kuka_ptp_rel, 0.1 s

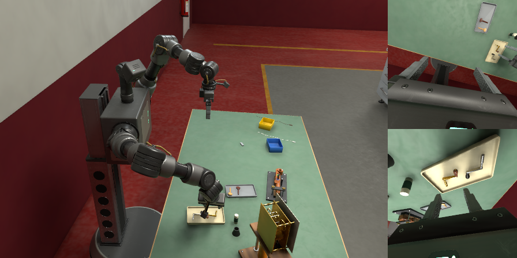R joints -46 124 20 106 -29 33 58, 484 -382 73, 6 50 -87, -99 13 0, 52. L joints 157 -12 -133 82 -31 72 -162, 455 -38 372, 0 0 -100, 0 -100 0, 110. Torso joints 625. Base. Camera 432 -1477 1105, -3 86 -50, 100 4 1

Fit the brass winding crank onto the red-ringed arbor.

R: PTP_REL {A1 -0.40, A2 -0.01, A3 0.03, A4 -0.06, A5 0.22, A6 -0.22, A7 -0.09}
L: PTP_REL {A1 0.04, A2 0.03, A3 0.03, A4 0.05, A5 -0.01, A6 -0.02, A7 0.01}
